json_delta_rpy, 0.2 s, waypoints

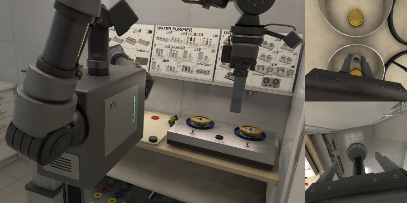R 450 -76 479, 0 0 -100, 0 -100 0, 110. L -325 723 24, -16 5 -98, 30 95 0, 27. Base. Camera 458 -642 631, -32 90 -30, 93 36 5

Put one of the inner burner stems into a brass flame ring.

{"right": {"position": {"x": -0.1, "y": -0.2, "z": 0.0}}, "left": {"position": {"x": 1.8, "y": 0.4, "z": 24.9}, "rotation": {"roll": 0.0, "pitch": 0.0, "yaw": -0.3}, "grip": 0.15}}
